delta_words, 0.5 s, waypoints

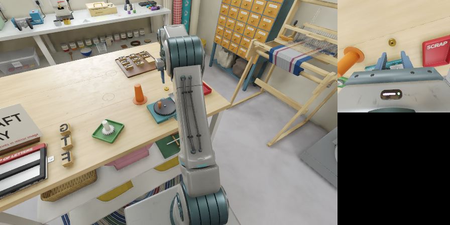R -7 493 705, 2 100 -7, 95 0 31, 40. Base. Head -23 47. Camera 568, 0 73 68, 100 0 0

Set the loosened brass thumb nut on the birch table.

R left 8 down 3 away 5 tipnear 5 cw 39 B500500500 E500499
